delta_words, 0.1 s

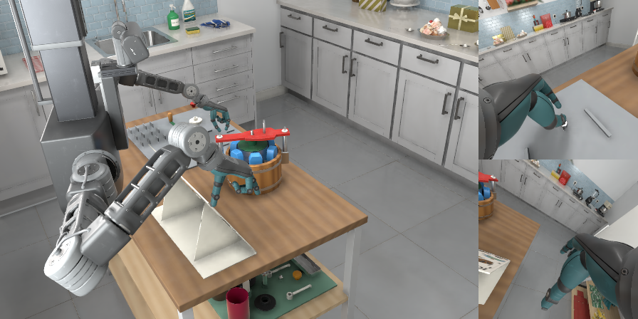R -47 690 980, 0 100 0, 94 0 35, 72, tips 15 -12 123, 16 105 124, 7 44 75, -10 40 66. L -130 976 1921, 15 94 -30, -94 5 -34, 7, tips 15 -30 124, 16 -61 125, 6 -43 73, -10 -40 65. Base. Camera 1035, -3 51 86, 100 6 0

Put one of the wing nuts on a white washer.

R right 0 close 1t500500500i500500500m500500500r500500499 L up 2 tipaway 2 cw 10 open 4t499502500i500496500m500500502r500500501 B500500500
